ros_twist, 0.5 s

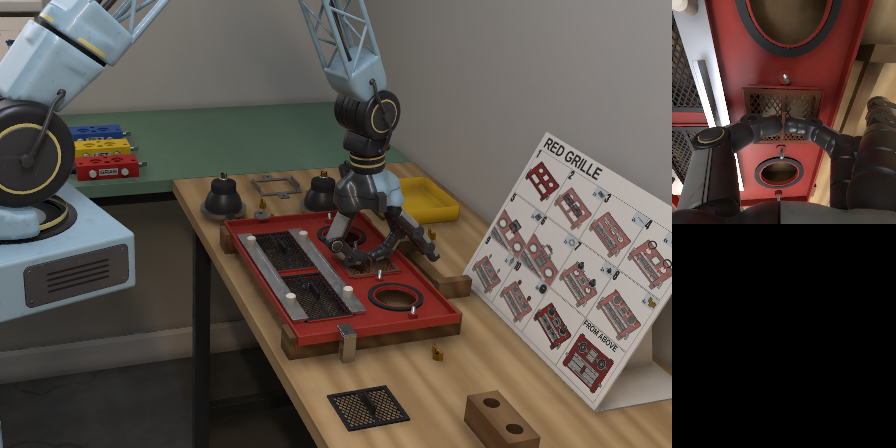R 660 -41 9, 8 -3 -100, 95 -30 9, 0, tips 0 -14 157, 30 112 167, 0 9 160, -30 113 166. Camera -332 -1118 728, 59 70 -41, 78 -62 6

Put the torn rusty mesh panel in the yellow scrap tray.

twist: {linear: {x: 0.011, y: 0.007, z: 0.059}, angular: {x: 0.00, y: 0.00, z: 0.00}}
gripper: {position: 0.000}
thumb: {thumb_x: 0.000, thumb_y: 0.000, thumb_z: 0.000}
index: {index_x: 0.000, index_y: -0.015, index_z: 0.008}
middle: {middle_x: 0.000, middle_y: 0.000, middle_z: 0.000}
ring: {ring_x: 0.000, ring_y: -0.025, ring_z: 0.012}
